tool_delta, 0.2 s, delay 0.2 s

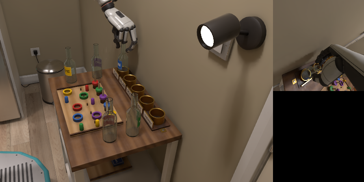R -36 510 1152, 1 100 -2, 86 -1 -50, 44, tips 21 31 176, 33 97 178, 8 96 178, -14 58 85, -31 57 78. Base. Camera 690, 3 56 83, 100 -5 0

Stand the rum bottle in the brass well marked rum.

R500500497500500500507t500498500i500504500m501506500r500500508l500500503 B500500500
